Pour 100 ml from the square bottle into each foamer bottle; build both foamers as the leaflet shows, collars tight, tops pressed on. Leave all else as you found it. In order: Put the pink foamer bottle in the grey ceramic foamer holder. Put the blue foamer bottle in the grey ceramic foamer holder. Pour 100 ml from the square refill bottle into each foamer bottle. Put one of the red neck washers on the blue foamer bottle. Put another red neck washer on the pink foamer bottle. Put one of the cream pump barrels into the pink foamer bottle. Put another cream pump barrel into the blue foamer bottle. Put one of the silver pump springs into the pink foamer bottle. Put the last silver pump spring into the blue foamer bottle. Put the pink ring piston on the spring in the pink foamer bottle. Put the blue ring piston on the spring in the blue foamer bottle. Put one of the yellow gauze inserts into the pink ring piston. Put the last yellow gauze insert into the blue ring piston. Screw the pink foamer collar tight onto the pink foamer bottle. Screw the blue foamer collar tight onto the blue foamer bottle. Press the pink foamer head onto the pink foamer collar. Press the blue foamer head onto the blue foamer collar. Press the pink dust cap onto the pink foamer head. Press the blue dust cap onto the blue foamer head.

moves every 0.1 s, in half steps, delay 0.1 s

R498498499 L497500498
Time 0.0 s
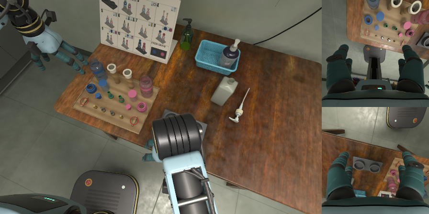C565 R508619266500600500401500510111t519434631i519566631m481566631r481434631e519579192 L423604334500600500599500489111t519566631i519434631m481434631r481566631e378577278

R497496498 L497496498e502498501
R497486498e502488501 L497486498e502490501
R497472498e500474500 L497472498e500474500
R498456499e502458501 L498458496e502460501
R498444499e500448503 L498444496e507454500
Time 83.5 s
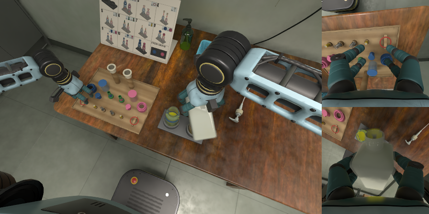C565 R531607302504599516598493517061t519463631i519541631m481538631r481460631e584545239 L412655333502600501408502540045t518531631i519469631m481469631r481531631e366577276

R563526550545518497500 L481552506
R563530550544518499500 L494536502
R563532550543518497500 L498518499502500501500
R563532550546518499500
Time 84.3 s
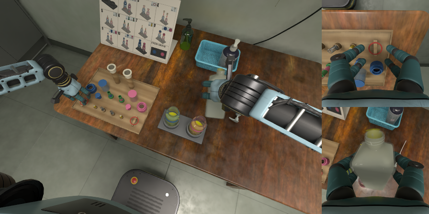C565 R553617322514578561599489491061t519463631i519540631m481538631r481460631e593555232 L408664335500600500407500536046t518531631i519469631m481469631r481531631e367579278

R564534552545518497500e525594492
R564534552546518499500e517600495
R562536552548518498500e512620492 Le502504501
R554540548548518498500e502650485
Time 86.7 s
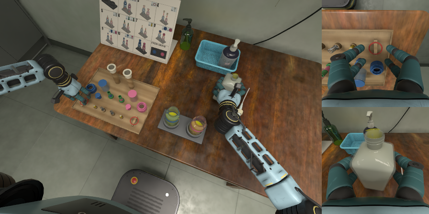C565 R575647343532534588594500466062t519463631i519540631m481538631r481460631e586613225 L408665335500600500407500536045t518531631i519470631m481469631r481531631e367579278

R500530500t500509500i500481497m500482497r500518499 L499534498t500497499i500505499m500506499r500494499
R499524498t500507500i500484498m500486498r500514499e479530494 L499532498t500498500i500502500m500502500r500499500e511502515
R499516496t500505500i500487499m500489499r500512500e481526493 L501530498t500497500i500505499m500505499r500495499
R501512496i500489499m500491499r500511499e483522493 Lt500496500i500504500m500504500r500496500
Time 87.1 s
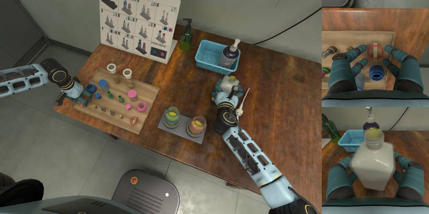C565 R575652343532534588594500466063t518461631i519541631m481539631r481459631e583617224 L408671335500600500407500536037t518527631i519474631m481474631r481526631e369580280

R501508496t500504500i500490500m500492500r500510500e486516496 L499508498t500494500i500504500m500504500r500495500
Rt500503500i500491500m500493500r500509500 Lt500497499i500505499m500505499r500495499
R499502498t500502500i500493500m500495500r500506500 Lt500497501i500503501m500503501r500497501
Rt500501500i500497500m500498500r500502500 Lt500496501i500503501m500503501r500496501
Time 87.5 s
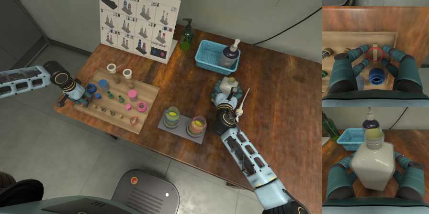C565 R575653343532534588594500466064t518461631i519542631m481540631r481459631e582619223 L408673335500600500407500536027t518522630i519479630m481479630r481521630e369580281

Rt500499500i500501500m500501500r500499500 L501500498i500503501m500503501
Rt500497500i500503500m500503500r500497500 L501500498t500495500i500504500m500504500r500496500
R501500498t500495500i500505500m500505500r500495500 Lt500497498i500505498m500505498r500495498
Rt500485500i500514500m500515500r500485500 Lt500495498i500508497m500508497r500491497
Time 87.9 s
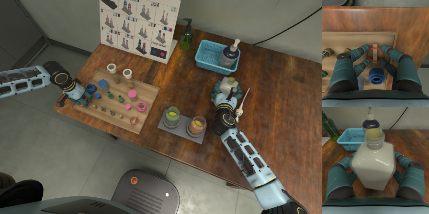C565 R575653343532534588594500466068t518459631i519544631m481542631r481457631e582619223 L408672335500600500407500536022t518519632i519481631m481481631r481519632e369580281

Ri500511500m500513500r500488500
hold
Li500506498
Rm500501500 Lm500506498
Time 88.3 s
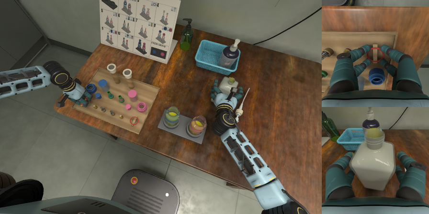C565 R575653343532534588594500466093t518445631i519555631m481554631r481445632e582619223 L408673335500600500407500536020t519518631i519482631m481482631r481518631e369580281

hold
hold
hold
hold
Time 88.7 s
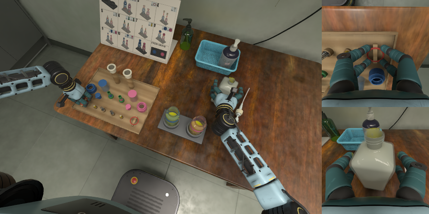C565 R575653343532534588594500466094t518445631i519555631m481555631r481445631e582619223 L408673335500600500407500536020t519518631i519482631m481482631r481518631e369580281

L501496498
L501476498
R499498496 L508454498
R494492481e500508485 L530434495500496500500
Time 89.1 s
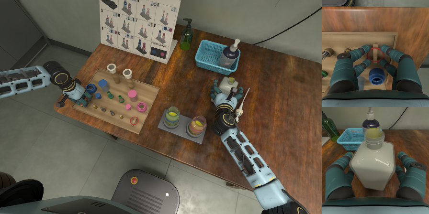C565 R575653343532534588594500466094t518445631i519555631m481555631r481445631e582619223 L408671335500600500407500536020t519518631i519482631m481482631r481518631e368579280

R486486462e500514466 L558430491500492500500
R482480447e499522450 L590438485500486500500
R479476439e495526441 L610450485500484500500
R478474436e490530438 L621460484500482500500
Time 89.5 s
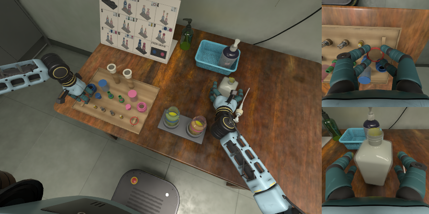C565 R573651337532535588594500466094t518445631i519555631m481555631r481445631e582622216 L419660334500600500405500531020t519518631i519482631m481482631r481518631e370578282

R478474436e485530438 L623462484500482500500
R481476443e481528445 L622462482500482500500
R484480453e480524456 L622462482500482500500
R491488471e483516472 L624462481499482498500
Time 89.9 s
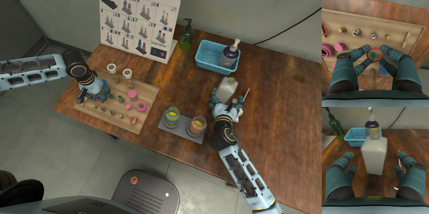C565 R569647327532535588594500466094t518445631i519555631m481555631r481445631e580626206 L439653331500600500402499521020t519518631i519482631m481482631r481518631e379577292

Re490508486 L624464481499484498500
R499498496 L624464481499484498500
L623464484499484498500
L622462482499482498500
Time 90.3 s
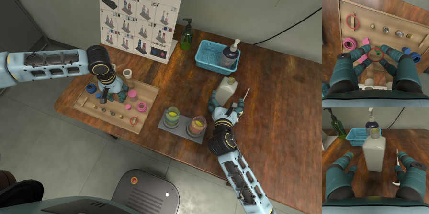C565 R568646324532534588594500466094t518445631i519555631m481555631r481445631e578627204 L461647329500600500401500511020t519518631i519482631m481482631r481518631e393576302

L622462482500482500500
L622462482500482500500
L622464482500482500500
L622464482501482498500e610488519
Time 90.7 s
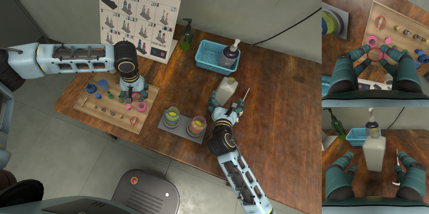C565 R568646324532534588594500466094t518445631i519555631m481555631r481445631e578627204 L482641326499600499400499500020t519518631i519482631m481482631r481518631e411576308

L622464482501482498500e612486512
L618464483501484498500e609486502
L608468484501484498500e603492496
L582486488501488498500e581496492
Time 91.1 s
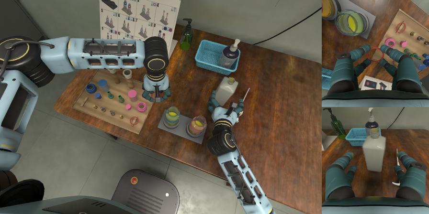C565 R569646324532534588594500466094t518445631i519555631m481555631r481445631e578627204 L503635324499600499401499489020t519518631i519482631m481482631r481518631e430573309

L556502491501492498500
L528510496
hold
hold
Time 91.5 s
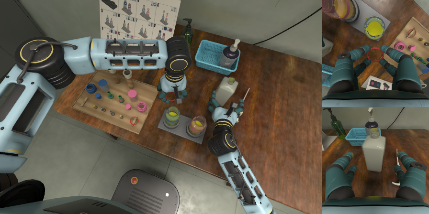C565 R569646324532534588594500466094t518445631i519555631m481555631r481445631e578627204 L513635322500600499401500485020t519518631i519482631m481482631r481518631e437574308

hold
hold
hold
hold
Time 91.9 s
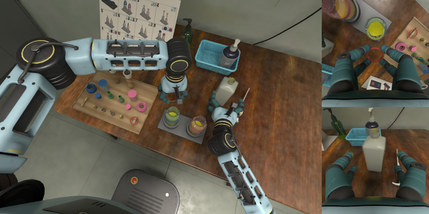C565 R569646324532534588594500466094t518445631i519555631m481555631r481445631e578627204 L512635322500600500401500485020t519518631i519482631m481482631r481518631e437574308

hold
hold
R498498499 L496500499
hold
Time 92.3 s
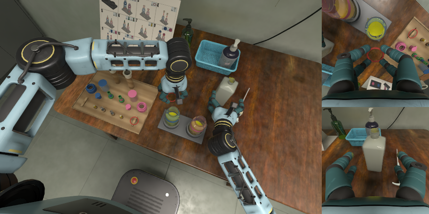C565 R569646324532534588594500466094t518445631i519555631m481555631r481445631e578627204 L512635322500600500401500485020t519518631i519482631m481482631r481518631e437574308

hold
hold
hold
R501498475504490501500t500501500i500497500m500497500r500502500e507494467 L501502481
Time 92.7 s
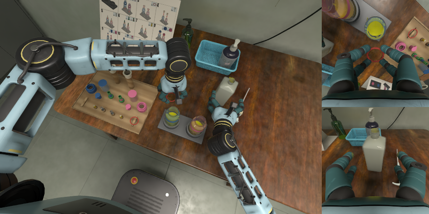C565 R568646324532534588594500466094t518445631i519555631m481555631r481445631e578627204 L512635323500600500401500485020t519518631i519482631m481482631r481518631e437574308

R504496451510480499500t500504500i500492501m500492501r500507501e515488431 L504506463
R510492422516470497500t500501500i500498500m500498500r500501500e517478392 L505510448502500501500
R509490407520464496500t500505501i500493501m500493501r500507501e510470376 L506512444
R506492402520460498500t500501500i500500499m500500499r500499500e493470368 L506514450
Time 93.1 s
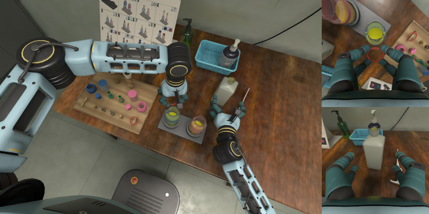C565 R569645316522529593597501477087t518447631i519551632m481551632r481448632e581624189 L513637317500600501401500485020t519518631i519482631m481482631r481518631e437574308

R499494400520460496500t500504500i500494500m500495500r500505500e470476373 L504514459
R489498397518468497500t500502499i500500499m500500499r500501499e439488376 L501514475
R480500391518478497500i500496500m500496500r500503500e413496380 L498512486
R467502385516490499500i500502500m500502500r500499499 L498512494
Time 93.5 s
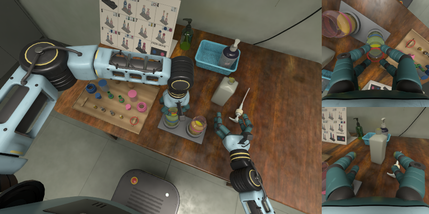C565 R569644299501519598600501499080t518451631i519547631m481547631r481452632e574621167 L514639311499600501401500484020t519518631i519482631m481482631r481518631e438575308

R457506379514498498500m500502500 L497512497t500498499i500505498m500505498r500494498
R447508380515500500500 Lt500499500i500502500m500502500r500498500
R440508385512502498500 L498504499t500501500i500499500m500499500r500501500
R429506398510504499500 Lt500503500i500497500m500496500r500503500
